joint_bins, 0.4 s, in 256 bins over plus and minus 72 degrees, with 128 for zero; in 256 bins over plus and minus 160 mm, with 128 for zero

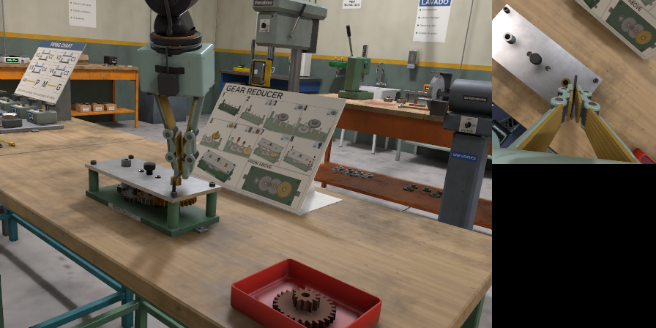R joints 28 23 126 31 26 -86, 612 -224 128, 22 13 -97, 51 -86 0, 4. Torso joints 81. Base. Camera 36 -883 356, 74 63 -24, 66 -75 7

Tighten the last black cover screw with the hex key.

126 127 131 115 116 185 0 128 128 128 128
